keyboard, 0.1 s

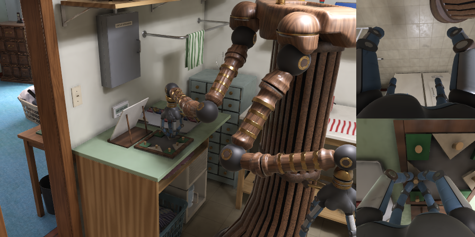R -32 919 1911, 0 100 0, -96 0 -27, 24, tips 0 -22 179, 21 0 178, 0 22 179, -21 0 179. L 539 822 956, 0 100 0, -23 0 97, 195, tips 0 110 179, 110 0 179, 0 -110 179, -110 0 179. Base. Camera 959, 0 39 92, 100 -1 0

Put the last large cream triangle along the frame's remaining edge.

R> r5 z7
